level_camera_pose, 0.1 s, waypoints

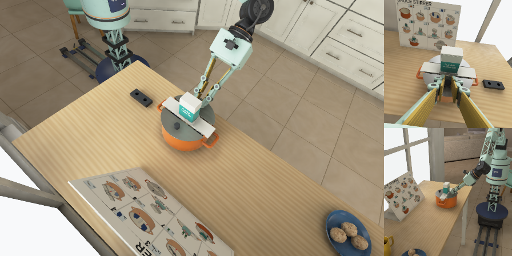R 96 541 436, -43 71 -56, -79 1 62, 20. Base. Camera 1539, 10 86 50, 99 -12 0
R524635359457571444421501562020 B500500500

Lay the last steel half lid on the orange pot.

R524637359457571444421501562000
